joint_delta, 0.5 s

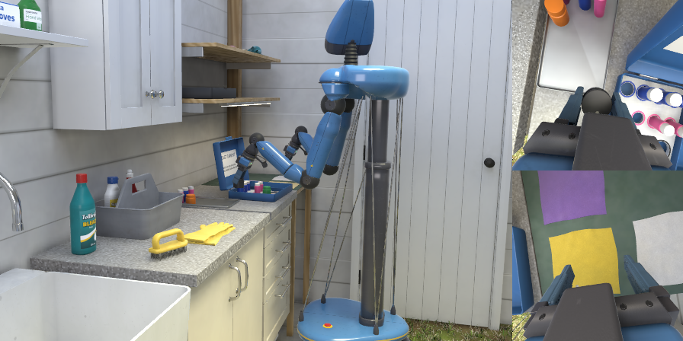R joints 43 10 119 18 -109 -33, 449 -465 112, 44 0 -90, 0 -100 0, 94. L joints -7 11 119 -3 -104 6, 547 171 111, 43 0 -90, 0 -100 0, 52. Torso joints 696. Base. Camera -253 2765 538, 26 -96 -14, -96 -26 1

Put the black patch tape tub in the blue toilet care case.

L350461565435460615494 B500500500
